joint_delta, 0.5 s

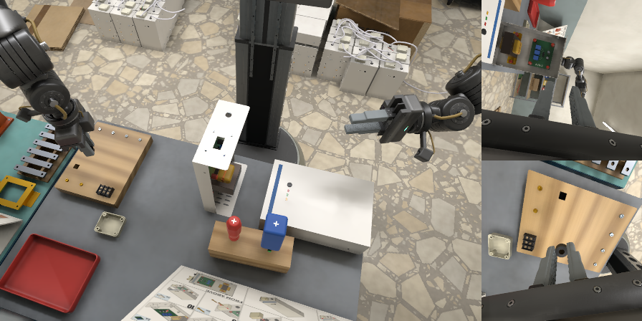R joints 90 44 -113 96 -67 -3 25, 514 -347 126, 0 0 -100, -89 -45 0, 17. L joints 58 78 -110 116 24 37 -34, 400 266 258, 33 -94 0, 1 0 100, 26. Torso joints 881. Base. Camera 849 121 794, -50 -11 -86, -22 98 0

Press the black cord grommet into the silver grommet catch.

R574396513624457530721483 L500500500499500501500500 B500500500
